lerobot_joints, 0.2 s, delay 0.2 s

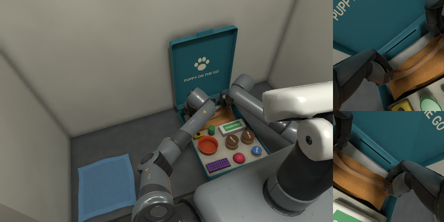R joints 16 33 -19 96 25 -77 28, 586 -290 71, -20 1 -98, 98 -6 -20, 4, tips 18 39 122, 25 60 124, 6 59 124, -14 43 56. L joints 51 3 -59 65 23 -75 62, 598 -111 71, -20 1 -98, -98 6 20, 3, tips 18 -39 122, 25 -59 124, 6 -57 124, -14 -43 56. Torso joints 702. Base. Camera -4 203 930, 62 -18 -76, -37 -93 -9
{"right_j1.pos": 16.2, "right_j2.pos": 33.3, "right_j3.pos": -18.6, "right_j4.pos": 96.0, "right_j5.pos": 25.4, "right_j6.pos": -76.9, "right_j7.pos": 28.0, "right_grip.pos": 4, "right_thumb_x.pos": 18.1, "right_thumb_y.pos": 38.8, "right_thumb_z.pos": 122.0, "right_index_x.pos": 24.7, "right_index_y.pos": 59.9, "right_index_z.pos": 124.2, "right_middle_x.pos": 5.6, "right_middle_y.pos": 59.0, "right_middle_z.pos": 124.2, "right_ring_x.pos": -13.5, "right_ring_y.pos": 42.6, "right_ring_z.pos": 56.0, "left_j1.pos": 51.0, "left_j2.pos": 2.9, "left_j3.pos": -58.8, "left_j4.pos": 65.3, "left_j5.pos": 22.7, "left_j6.pos": -75.3, "left_j7.pos": 62.5, "left_grip.pos": 3, "left_thumb_x.pos": 18.4, "left_thumb_y.pos": -38.9, "left_thumb_z.pos": 122.5, "left_index_x.pos": 24.6, "left_index_y.pos": -59.2, "left_index_z.pos": 124.2, "left_middle_x.pos": 5.6, "left_middle_y.pos": -57.4, "left_middle_z.pos": 123.8, "left_ring_x.pos": -13.5, "left_ring_y.pos": -42.7, "left_ring_z.pos": 56.4, "t1.pos": 702.5, "forward.pos": 0.0, "left.pos": 0.0, "turn_left.pos": 0.0}

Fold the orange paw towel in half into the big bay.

{"right_j1.pos": 18.3, "right_j2.pos": 32.8, "right_j3.pos": -19.6, "right_j4.pos": 92.2, "right_j5.pos": 26.2, "right_j6.pos": -77.0, "right_j7.pos": 27.3, "right_grip.pos": 0, "right_thumb_x.pos": 20.0, "right_thumb_y.pos": 58.5, "right_thumb_z.pos": 113.4, "right_index_x.pos": 23.8, "right_index_y.pos": 47.9, "right_index_z.pos": 120.2, "right_middle_x.pos": 5.6, "right_middle_y.pos": 47.6, "right_middle_z.pos": 118.3, "right_ring_x.pos": -13.4, "right_ring_y.pos": 42.6, "right_ring_z.pos": 55.9, "left_j1.pos": 52.3, "left_j2.pos": 1.3, "left_j3.pos": -58.5, "left_j4.pos": 60.4, "left_j5.pos": 24.6, "left_j6.pos": -73.6, "left_j7.pos": 60.9, "left_grip.pos": 0, "left_thumb_x.pos": 20.4, "left_thumb_y.pos": -60.6, "left_thumb_z.pos": 113.1, "left_index_x.pos": 23.7, "left_index_y.pos": -46.5, "left_index_z.pos": 119.4, "left_middle_x.pos": 5.6, "left_middle_y.pos": -46.9, "left_middle_z.pos": 118.9, "left_ring_x.pos": -13.4, "left_ring_y.pos": -42.8, "left_ring_z.pos": 57.2, "t1.pos": 702.5, "forward.pos": 0.0, "left.pos": 0.0, "turn_left.pos": 0.0}
